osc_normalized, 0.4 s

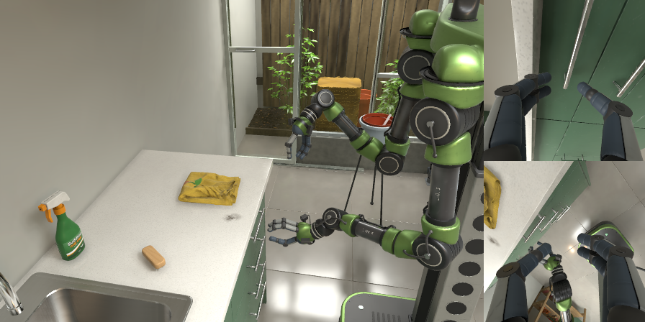R 475 -179 239, 20 24 -95, -61 -73 -31, 40, tips 0 -29 146, 12 28 147, -12 28 147. L 521 78 50, 99 10 -6, -4 -13 -99, 40, tips 0 29 146, 12 -28 146, -12 -28 147. Base. Camera 331 1169 994, 22 -84 -50, -97 -23 -5

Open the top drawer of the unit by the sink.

[0.000, 0.000, 0.000, 0.000, 0.000, 0.000, 0.37, 0.000, 0.000, 0.000, 0.000, 0.000, 0.000, 0.000, 0.000, 0.000, 0.016, -0.053, -0.050, 0.124, -0.013, -0.111, 0.37, 0.000, 0.000, 0.000, 0.000, 0.000, 0.000, 0.000, 0.000, 0.000, 0.000, 0.000, 0.000]
